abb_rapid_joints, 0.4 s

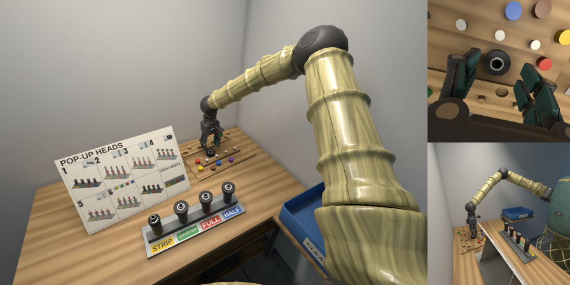R joints 119 29 27 85 -52 -52 20, 845 -307 81, -1 0 -100, -13 99 0, 64. Torso joints 653. Base. Camera 130 -34 713, 72 -29 -63, -38 -93 0
MoveAbsJ [119.2,29.1,27.4,85.2,-51.5,-51.6,20.0], vmax, fine, tool0;
g_MoveTo 63.6;
Set_torso [652.6];
Set_base [0.0,0.0,0.0];

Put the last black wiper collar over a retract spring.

MoveAbsJ [117.3,28.9,27.5,84.0,-52.4,-50.4,16.8], vmax, fine, tool0;
